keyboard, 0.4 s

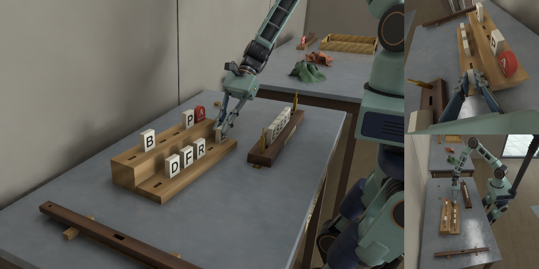R 65 422 989, -40 68 -61, -84 -1 55, 15. Base. Camera 1292, 0 41 91, 100 -1 0

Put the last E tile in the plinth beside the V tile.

> r30 x15
